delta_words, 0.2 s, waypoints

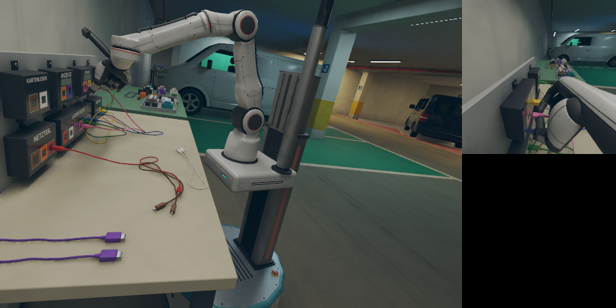R -515 161 973, -60 79 10, -9 -19 98, 0, tips 19 52 154, 26 79 156, 9 64 89, -14 61 79, -32 60 72. Base. Camera 1210, 6 31 95, 98 -18 0

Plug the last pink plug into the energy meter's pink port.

R left 4 down 1 near 2 tipaway 0 open 1t507531483i507469478m500500500r500500500l501500500 B500500500
